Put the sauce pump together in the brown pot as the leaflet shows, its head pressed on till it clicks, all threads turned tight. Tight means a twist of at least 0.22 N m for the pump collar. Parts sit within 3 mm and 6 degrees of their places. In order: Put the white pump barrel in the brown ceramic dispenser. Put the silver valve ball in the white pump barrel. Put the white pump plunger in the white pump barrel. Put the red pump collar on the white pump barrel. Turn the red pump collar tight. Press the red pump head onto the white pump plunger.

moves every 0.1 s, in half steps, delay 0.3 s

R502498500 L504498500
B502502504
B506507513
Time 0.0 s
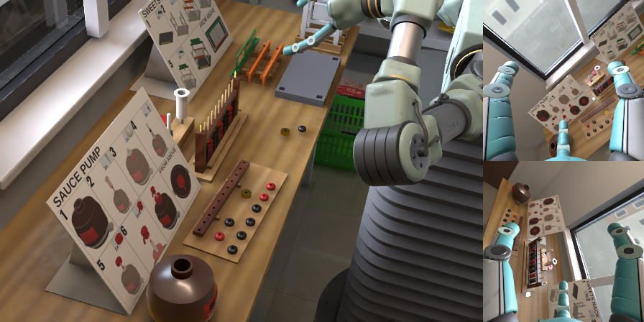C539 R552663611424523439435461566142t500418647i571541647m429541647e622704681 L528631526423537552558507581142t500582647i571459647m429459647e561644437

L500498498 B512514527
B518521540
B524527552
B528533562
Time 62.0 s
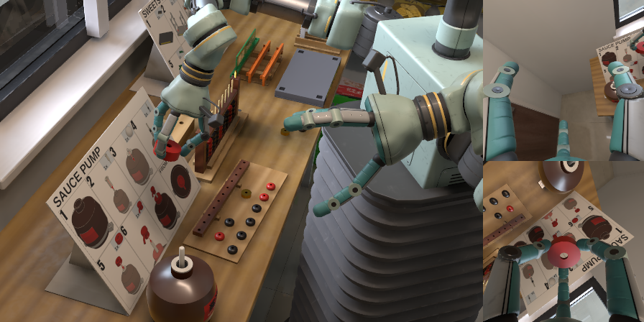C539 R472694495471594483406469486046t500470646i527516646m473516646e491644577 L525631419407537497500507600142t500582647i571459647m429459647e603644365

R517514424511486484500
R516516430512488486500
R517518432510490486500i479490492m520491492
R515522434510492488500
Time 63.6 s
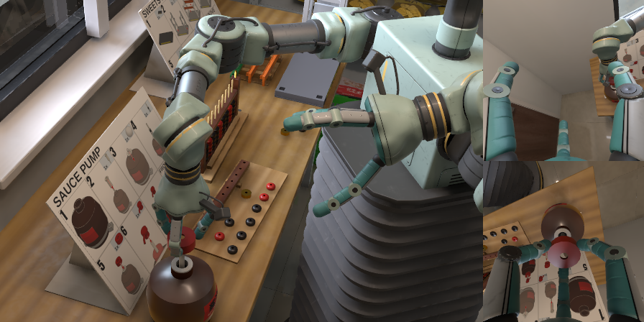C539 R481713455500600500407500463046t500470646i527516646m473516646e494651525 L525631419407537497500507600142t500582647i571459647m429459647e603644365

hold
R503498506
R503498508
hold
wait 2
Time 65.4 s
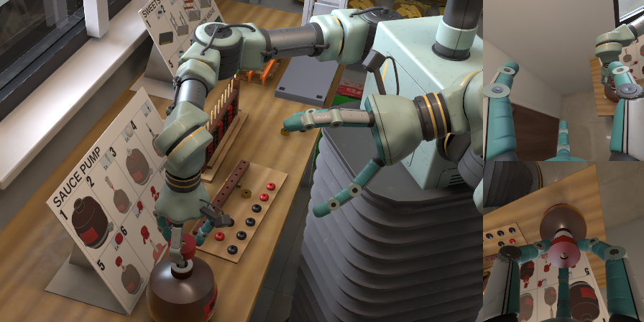C539 R481718456500600499407499463046t500470646i527516646m473516646e494656526 L525631419407537497500507600142t500582647i571459647m429459647e603644365

hold
hold
hold
R503510504
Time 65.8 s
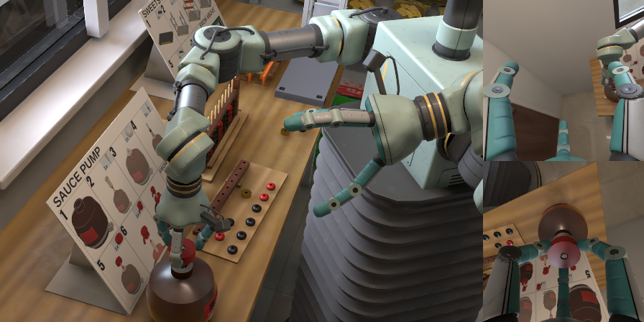C539 R481721456499600499407498463046t500470646i527516646m473516646e493658527 L525631419407537497500507600142t500582647i571459647m429459647e603644365

R503524504
R503534504
R503530504
R502524502
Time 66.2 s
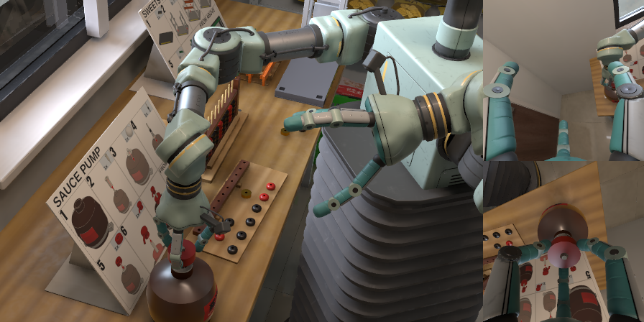C539 R481722456499600499407498463046t500470646i527516646m473516646e493658527 L525631419407537497500507600142t500582647i571459647m429459647e603644365

R502518502
hold
R503504504
hold
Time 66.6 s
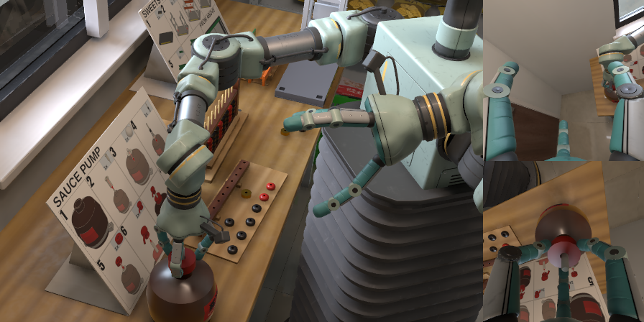C539 R481728456499600499407498463046t500470646i527516646m473516646e493662527 L525631419407537497500507600142t500582647i571459647m429459647e603644365

hold
R503500504500546498500i481489492m519491493
R503500504500592498500t500512496m518491494
R503500504498628498500i482490493m517491494e502530500
R503500504498638498500t500511496i482491493m516491494
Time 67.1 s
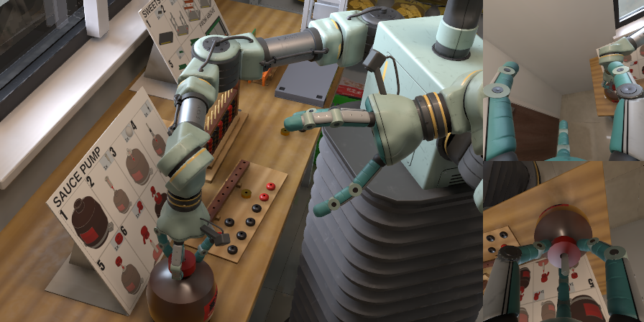C539 R481729456499600499407498463046t500470646i527516646m473516646e493663527 L525631419407537497500507600142t500582647i571459647m429459647e603644365

R503500504498640498500
R503500504497640496500i482492493e505536495
R503500504498640498500m515492495
R503500504498640498500
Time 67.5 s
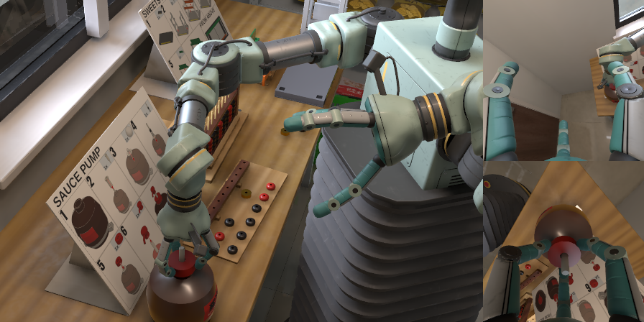C539 R481729456499600499403499524046t500470646i528516646m474516646e493666527 L525631418407537497500507600142t500582647i571459647m429459647e603644365

R503500504500640498500
R503500504497638496500
R503500504497638496500e505522495
R503500504498638498500e503510495
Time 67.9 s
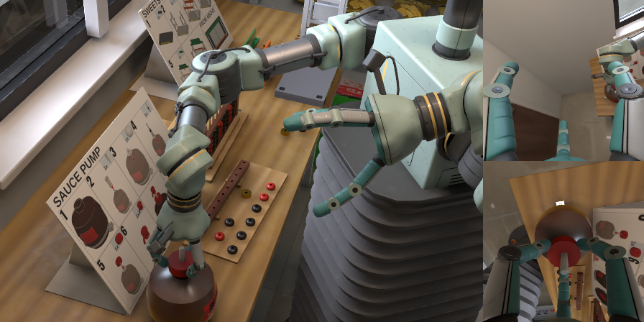C539 R481729456499600498452501588046t500470646i528516646m474516645e494671527 L525631419407537497500507600142t500582647i571459647m429459647e603644365

R503500504500638498500e503502495
R503500504500638498500e503502493
R503500504498638498500e502502498
R503500504498640498500e502504498
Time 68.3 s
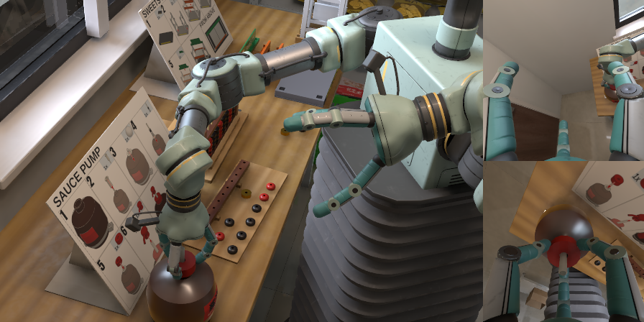C539 R481729456499600498532502595046t500469646i528515646m474516645e495674526 L525631419407537497500507600142t500582647i571459647m429459647e603644365

R503500506498640498500e500500498
R503500504498640498500
R503500504498638498500i483493494m514493495e501502496
R505500503498638498500e501500496
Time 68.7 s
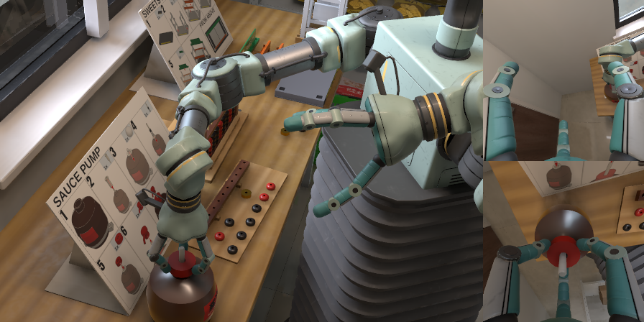C539 R481729456499600499592502540046t500469646i528515646m473516646e495674526 L525631419407537497500507600142t500582647i571459647m429459647e603644365

R505500503498638498500
R505500503497638496500e501502496
R503500504497638496500
R503500504499638496500e501496496
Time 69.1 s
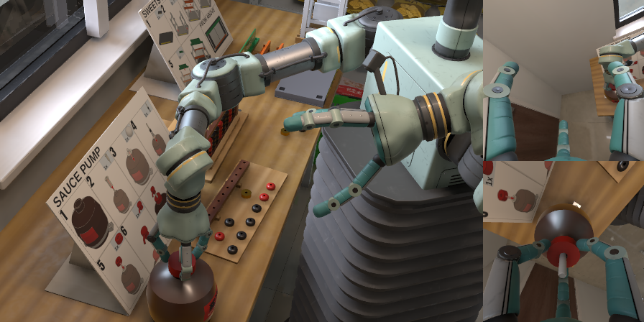C539 R481729456499600498591501459046t500469646i527516645m473515646e495674527 L525631419407537497500507600142t500582647i571459647m429459647e603644365

R503500504500638498500
R502500502500632498500t500511497i485492495m516493495
R502500502498594498500
hold
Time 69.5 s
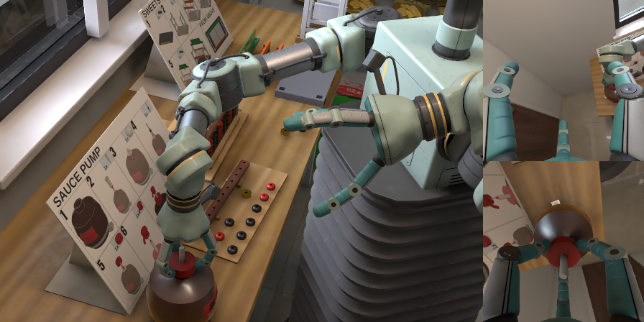C539 R481730456499600498532499405046t500469646i527516645m472515646e495675527 L525631419407537497500507600142t500582647i571459647m429459647e603644365

hold
R503500504500502500500
hold
Rt500508498i488493496m512494496
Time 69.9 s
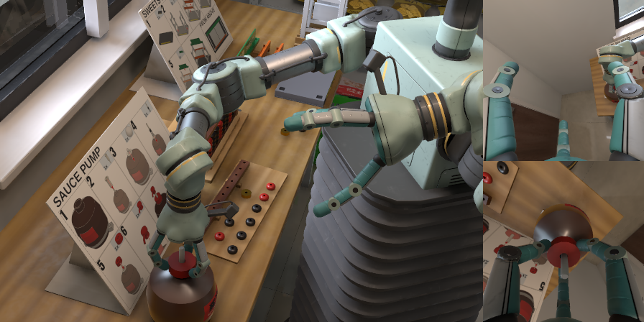C539 R481730456499600498472498404046t500470646i527516646m472516646e495677526 L525631419407537497500507600142t500582647i571459647m429459647e603644365

R502500502500496500500t500503499i496498499m504498499
R502500502500486500500t500499500i501500500m499500500
R502500502500450500500t500498500i502501500m498501500
R502500502500410502500t500497500i503502500m498502500
R500498502500380502500t500497500i503502500m498502500
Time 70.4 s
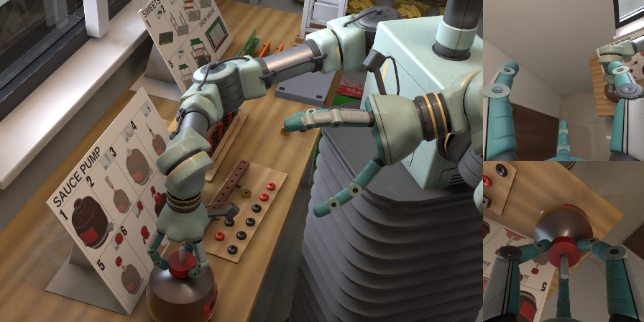C539 R481730456499600498471498404047t500469646i527516646m472516646e495677526 L525631419407537497500507600142t500582647i571459647m429459647e603644365

R501496504500370502500t500497500i502501500m499502500
R501496504502368502500m499501500
R501496504502368502500t500498500i501500500
R500496502500368502500i502500500m499500500
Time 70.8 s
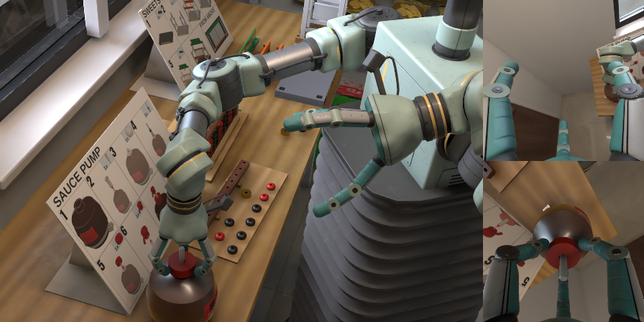C539 R482730456499600498513499401054t500466646i530518646m469517646e495674526 L525631419407537497500507600142t500582647i571459647m429459647e603644365

R500496502500368500500t500498501
R501496504500368500500i501501501e501484492
R503496504502368502500
R503496504500368502500m499501501
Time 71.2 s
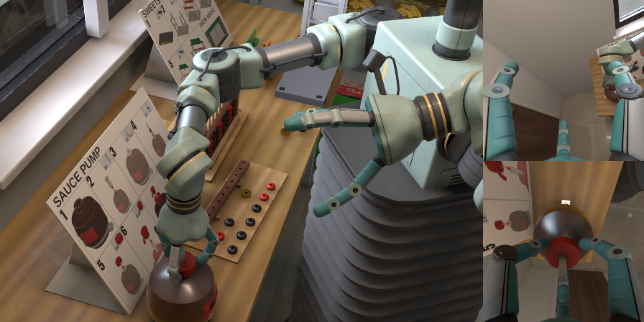C539 R481730456499600499580500440057t500463646i532518646m468518646e494669526 L525631419407537497500507600142t500582647i571459647m429459647e603644365

R502498502500368502500
R500498502500368500500
R500496502500368500500
R501496504500368500500
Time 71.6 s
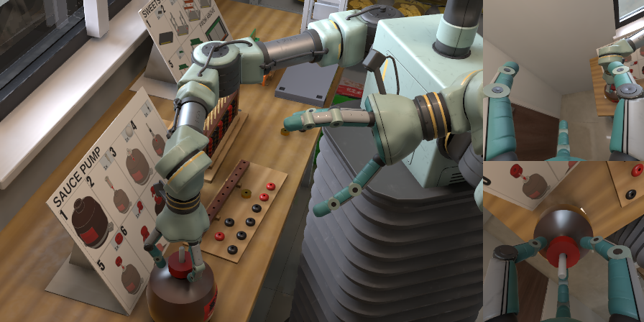C539 R481730456499600499599501515059t500462647i533519647m467518646e494665526 L525631419407537497500507600142t500582647i571459647m429459647e603644365

R503496504500368500500
R503496504500368500500
R502496502500370500500
R502496502500370500500
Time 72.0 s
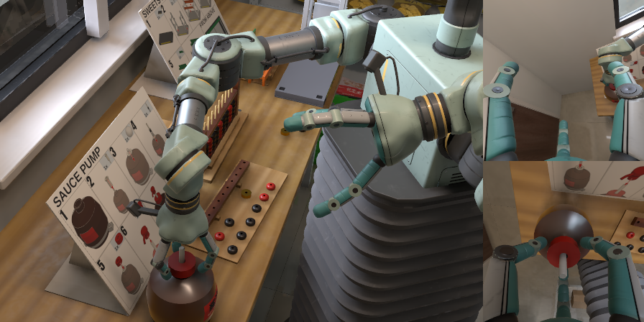C539 R481730456500600499559500581060t500462647i533519647m467519647e494661525 L525631419407537497500507600142t500582647i571459647m429459647e603644365

R500498502500374500500t500505500i496497500m504497500e505492491
R501496504500404500500t500506500i495497500m505497500
R501498504500440500500t500506500i495497500m505497500
R503496504500470500500t500506500i495497500m505497500
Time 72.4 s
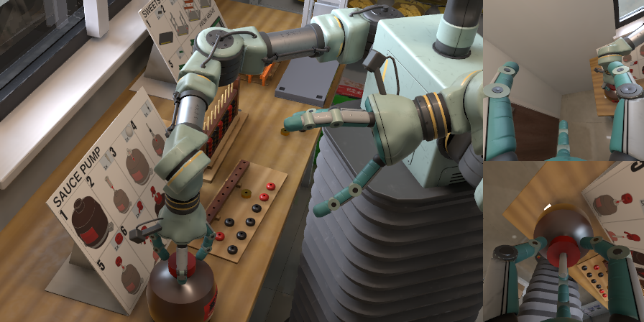C539 R481730456500600500485500599060t500462647i533519647m467519647e494657524 L525631419407537497500507600142t500582647i571459647m429459647e603644365

R503498504500490500500t500502499i499499499m502499499
R503498504500534500500t500506498i493495497m508496497
R503498504500580500500t500511496i487492495m514493495
R501496504500614500500t500514495i482490493m517490493
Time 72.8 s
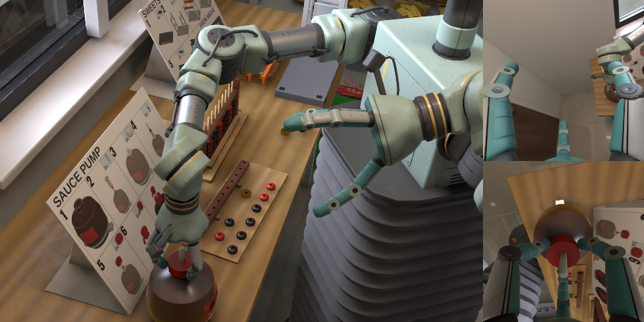C539 R481730456500600500443500582049t500468647i528517647m471516647e494656524 L525631419407537497500507600142t500582647i571459647m429459647e603644365

R501496504500628500500
R501496504500630500500e500524500 Le498504500
R503496504500630502500m515490494
R503496504500630502500
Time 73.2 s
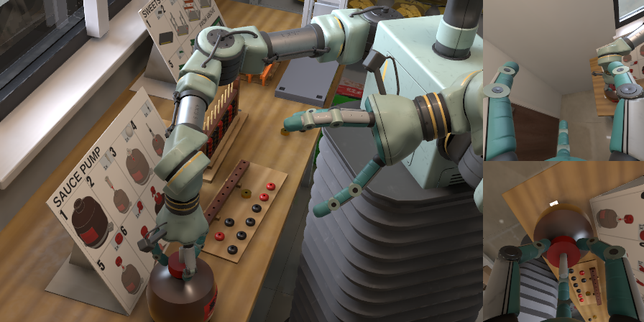C539 R481730456500600500475500597046t500469646i528515646m474516646e494657524 L525631419407537497500507600142t500582647i571459647m429459647e603644365

R503496504500630500500
R503496504500630500500
R503496504500630500500
R503496504500630500500
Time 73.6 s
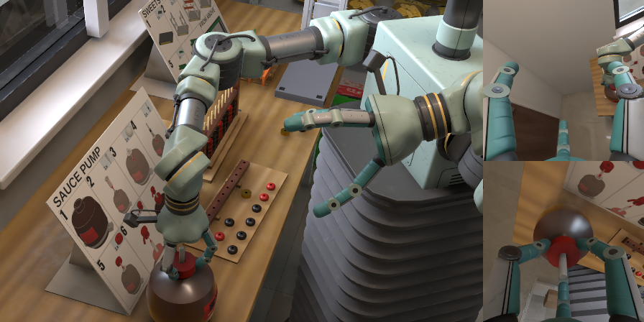C539 R481730456500600500550500587046t500469646i527515646m473515646e494661525 L525631419407537497500507600142t500582647i571459647m429459647e603644365

R503496504500630500500
R501496504500630500500
R501496504500630500500e504528497
R501496504500630500500
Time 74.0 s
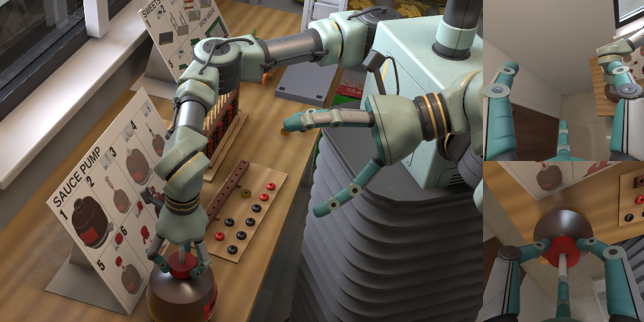C539 R481730456500600500596500527046t500469646i527515646m473515646e494664526 L525631419407537497500507600142t500582647i571459647m429459647e603644365

R503496504500630500500
R503496504502630500500
R503496504502630500500
R503496504500630500500
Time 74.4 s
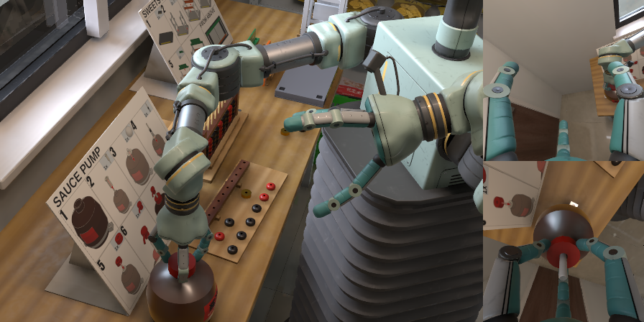C539 R481730456500600500588500452046t500469646i527516646m473515646e494668526 L525631418407537497500507600142t500582647i571459647m429459647e603644365

R503496504500628500500
R503496504500628500500e509532492
R503496504500622500500
R503496504500588500500
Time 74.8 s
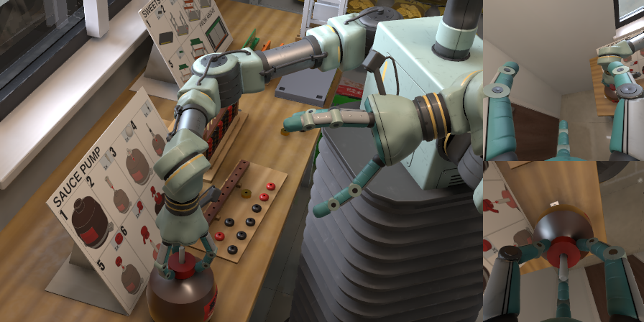C539 R481731456500600500528500404046t500469646i527516646m473515646e495672526 L525631418407537497500507600142t500582647i571459647m429459647e603644365

hold
hold
hold
hold
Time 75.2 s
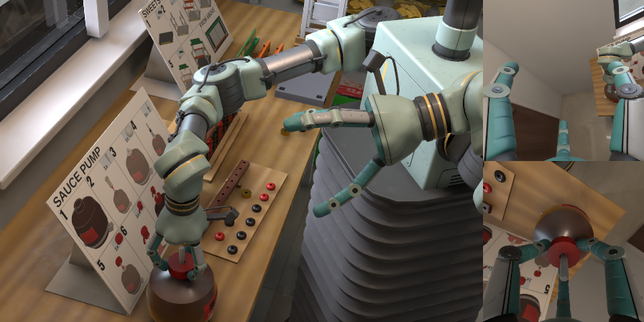C539 R481731456500600500459500409046t500469646i527516646m473516646e496677525 L525631418407537497500507600142t500582647i571459647m429459647e603644365

R503494504500496500500t500510497i487494495m512492495
R503494504500486500500t500503499i495498499m504497499
R503496504500450500500t500499500i501500500m499500500
R501496504500408500500t500498500i502500500m499501500
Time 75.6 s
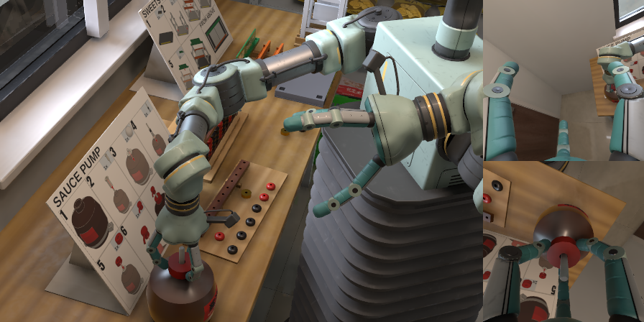C539 R481731456500600500454500411046t500469646i527516646m473516646e496677525 L525631419407537497500507600142t500582647i571459647m429459647e603644365

R501496504500378500500t500497500i503501500m498502500
R500496502500366500500t500496500i504501500m498503500
R502498502500364500500t500496500i504502500m497503500
R502496502500362500500t500497500i503501500
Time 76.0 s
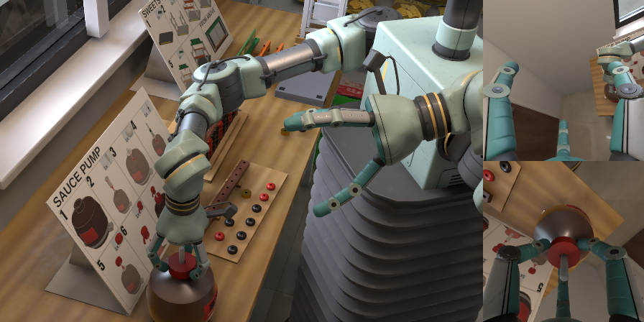C539 R481730456500600500487500401050t500467646i529517647m470516647e495676525 L525631419407537497500507600142t500582647i571459647m429459647e603644365

R503498504500362500500
R501496504498364500500
R501498504500364498500
R501496504500364500500e501484494
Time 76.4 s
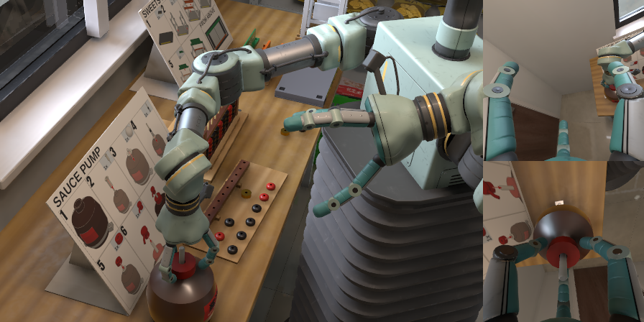C539 R481730456500600500563500422059t500463646i533519647m468519647e494670525 L525631419407537497500507600142t500582647i571459647m429459647e603644365

R502496502500362500500
R502496502498362500500
R502498502498362500500
R501498504500364500500
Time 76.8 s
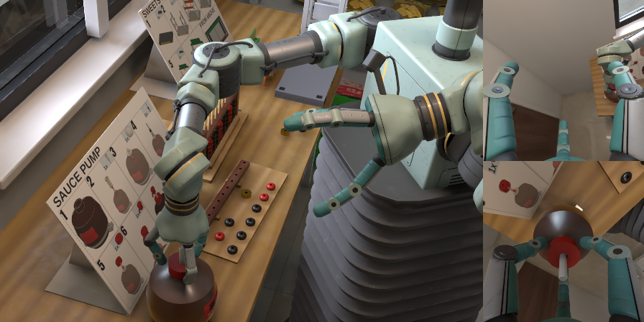C539 R481730456500600500600500493059t500462646i533519647m467519647e494666525 L525631419407537497500507600142t500582647i571459647m429459647e603644365

R501496504500364500500
R503496504500364500500
R502496502498364500500
R503498504500362500500
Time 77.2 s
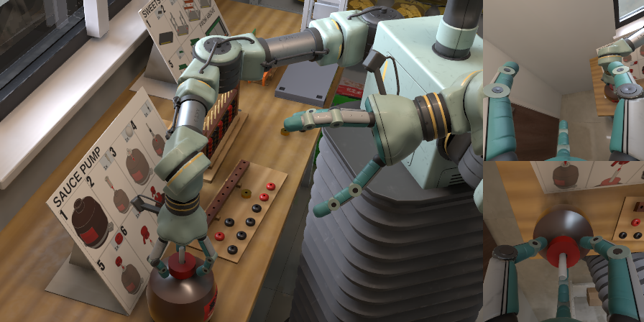C539 R481730456500600500573500568059t500462646i533519647m467519647e494662525 L525631419407537497500507600142t500582647i571459647m429459647e603644365

R500498502500362500500
R501496504500370500500t500504500i496498500m504497500
R503496504498402500500t500505500i495498500
R503496504498438500500t500505500i495498500m505497500
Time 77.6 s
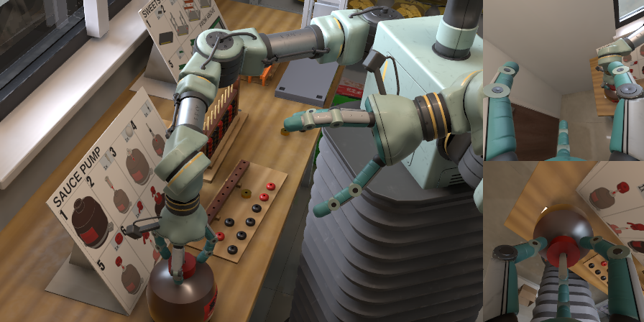C539 R481730456500600500500500600059t500462646i533519647m467519647e494658525 L525631419407537497500507600142t500582647i571459647m429459647e603644365

R501498504500468500500t500505500i495497500m505497500
R500498502500490500500t500502500i495497500m505497500
R502498502500536500500t500503499i496497499m504498499e501516494
R503498504500584500500t500508497i491494496m511495496
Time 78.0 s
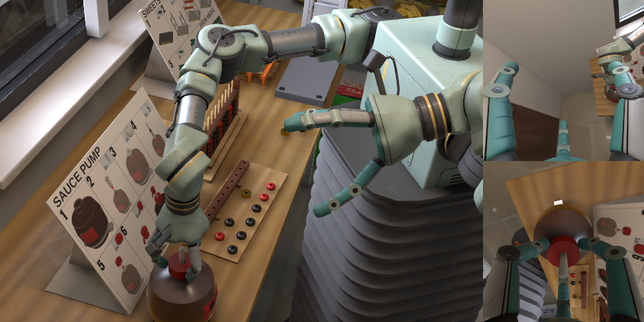C539 R481730456500600500447500585050t500467647i529517647m471516647e494656524 L525631419407537497500507600142t500582647i571459647m429459647e603644365

R503500504500618500500t500513496i484490493m517490493
R501498504500630500500t500513496i483491493m516490493
R500498502500632500500
R500498502500632500500
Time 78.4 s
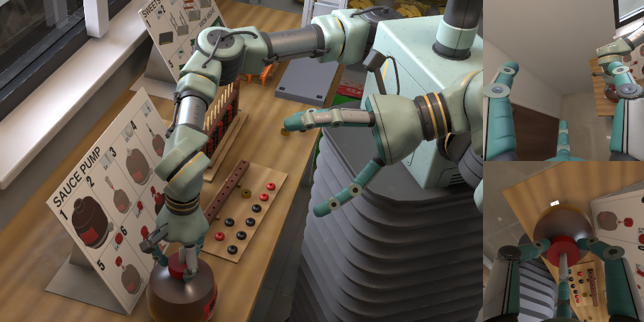C539 R481730456500600500470500595047t500468646i528516647m473516647e494657524 L525631419407537497500507600142t500582647i571459647m429459647e603644365

R501498504500632500500
R503498504500632500500m516490493
R503498504500634500500
R503498504500634500500e502526498
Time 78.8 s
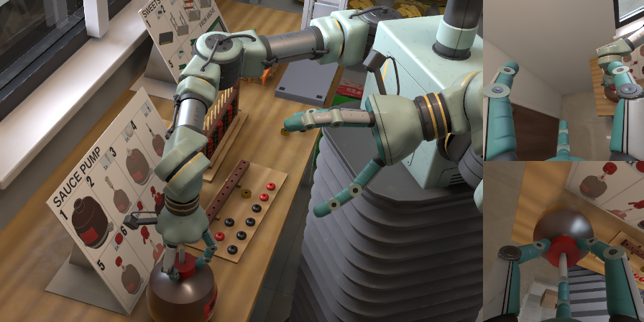C539 R481731456500600500547500589046t500469646i527516646m473516646e494660525 L525631419407537497500507600142t500582647i571459647m429459647e603644365

R503498504500634500500
R501498504500632500500
R501498504500632500500
R501498504500632500500
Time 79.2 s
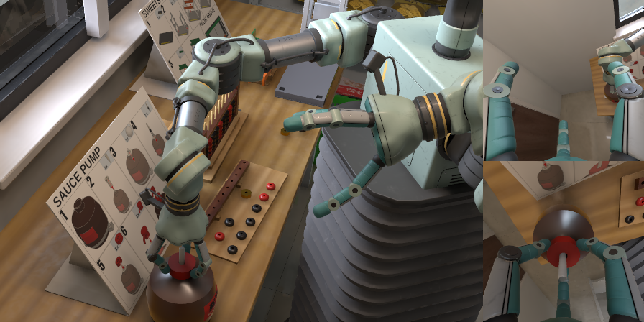C539 R481731456500600500596500529046t500469646i527516646m473515646e494663525 L525631419407537497500507600142t500582647i571459647m429459647e603644365

R503498504500632500500
R503498504500632500500
R503498504500634500500e507532493
R503498504500632498500
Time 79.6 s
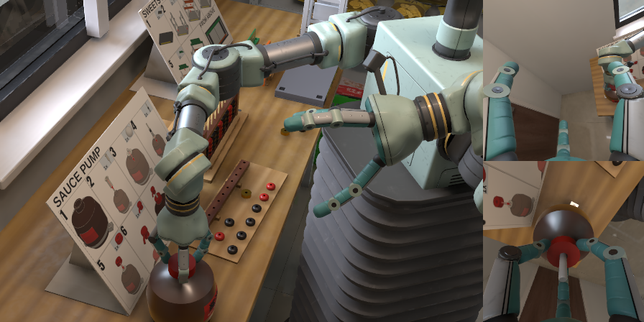C539 R481731456500600500588500452046t500469646i527516646m473516646e494667526 L525631418407537497500507600142t500582647i571459647m429459647e603644365

R503498504500620498500
R503498504500602500500
R503498504500578500500
R503498504500556500500i481495494m513486494
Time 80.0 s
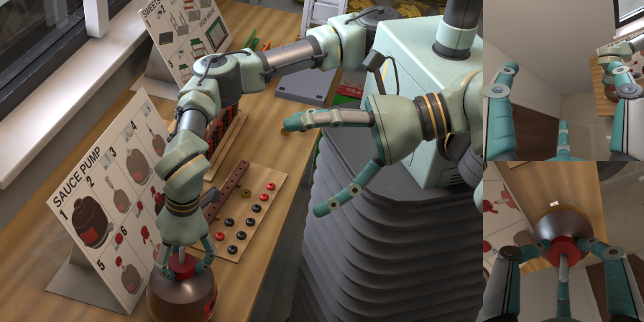C539 R481731456500600500528500404046t500469646i527516646m473516646e495672526 L525631419407537497500507600142t500582647i571459647m429459647e603644365

R505496503500534500500i479498493m510483494
Ri478500493m509480494
Ri478502494m508478494
hold
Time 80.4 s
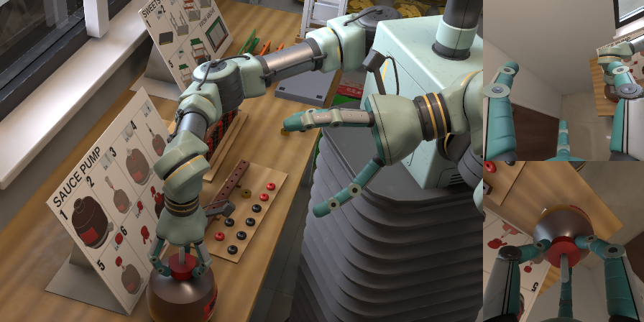C539 R481731456500600500484500401046t500469646i530511646m477521646e495675526 L525631419407537497500507600142t500582647i571459647m429459647e603644365

Ri479503494m508477493
Rt500509497i486498496m509484495
Rt500503499i495500499m503495499
R501492504t500499500i501499500m500501500
R501478504t500498500i502501500m498501500
R501462504t500497500i502502500m497500500
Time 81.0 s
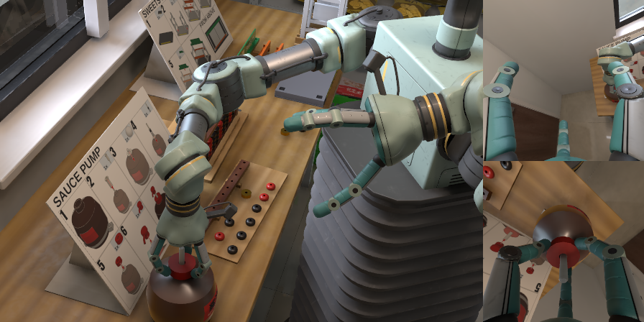C539 R481731456500600500480500402046t500469646i528512646m476521646e495675525 L525631418407537497500507600142t500582647i571459647m429459647e603644365

R500442502t500496500i503502500m496501500
R502430502t500496500i503504500m494499500
R502428502i502504500m494498500
R502436502i501504500m496497500
